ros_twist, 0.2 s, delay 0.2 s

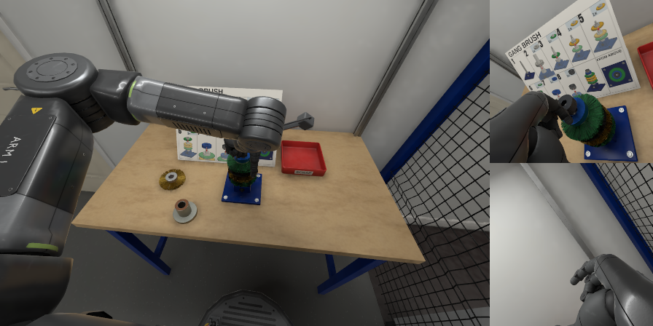R 372 -338 492, 65 74 -16, 76 -61 22, 42, tips 15 7 125, 15 85 126, 6 43 74, -10 40 66, -21 39 60. L 428 47 206, 0 1 -100, -89 -45 -1, 43, tips 15 -4 125, 15 -80 126, 6 -44 74, -10 -40 66, -21 -39 59. Base. Head 7 46. Camera 76 9 576, 68 9 -73, 13 -99 0

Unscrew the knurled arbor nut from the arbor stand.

right_twist: {linear: {x: 0.005, y: 0.005, z: 0.000}, angular: {x: 0.00, y: 0.00, z: 0.00}}
right_gripper: {position: 0.042}
right_thumb: {thumb_x: 0.000, thumb_y: 0.000, thumb_z: 0.000}
right_index: {index_x: 0.000, index_y: 0.000, index_z: 0.000}
right_middle: {middle_x: 0.000, middle_y: 0.000, middle_z: 0.000}
right_ring: {ring_x: 0.000, ring_y: 0.000, ring_z: 0.000}
right_little: {little_x: 0.000, little_y: 0.000, little_z: 0.000}
left_twist: {linear: {x: 0.070, y: 0.015, z: -0.006}, angular: {x: 0.00, y: 0.00, z: 0.00}}
left_gripper: {position: 0.046}
left_thumb: {thumb_x: 0.000, thumb_y: 0.000, thumb_z: 0.000}
left_index: {index_x: -0.002, index_y: -0.012, index_z: -0.006}
left_middle: {middle_x: 0.000, middle_y: 0.000, middle_z: 0.000}
left_ring: {ring_x: 0.000, ring_y: 0.000, ring_z: 0.000}
left_little: {little_x: 0.000, little_y: 0.000, little_z: 0.000}
cmd_vel: {linear: {x: 0.000, y: 0.000}, angular: {z: 0.00}}
head: {pan: 0.00, tilt: 0.00}
